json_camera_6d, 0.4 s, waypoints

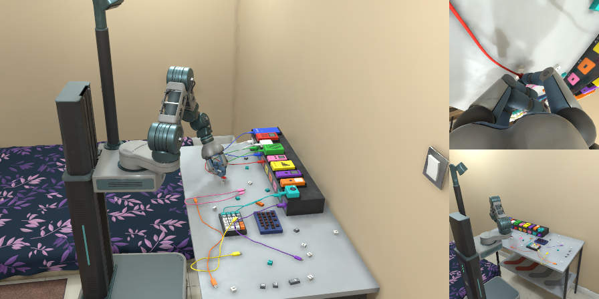R -12 112 2111, 39 91 10, 67 -21 -71, 0, tips 0 21 128, 7 0 153, 0 -19 95, -7 0 152. Base. Camera 1115, 2 -89 -46
{"arm": {"position": [-0.012, 0.112, 2.111], "rotation": [0.627, -0.345, 0.698, 0.673, -0.211, -0.709], "gripper": 0.000, "thumb": [0.000, 0.021, 0.128], "index": [0.007, 0.000, 0.153], "middle": [0.000, -0.019, 0.095], "ring": [-0.007, 0.000, 0.152]}, "base": [0.000, 0.000, 0.000]}

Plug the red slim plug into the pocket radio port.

{"arm": {"position": [-0.012, 0.110, 2.110], "rotation": [0.640, -0.341, 0.688, 0.663, -0.207, -0.719], "gripper": 0.000, "thumb": [0.000, 0.027, 0.122], "index": [-0.010, 0.000, 0.141], "middle": [0.000, -0.023, 0.099], "ring": [0.009, 0.000, 0.141]}, "base": [0.000, 0.000, 0.000]}
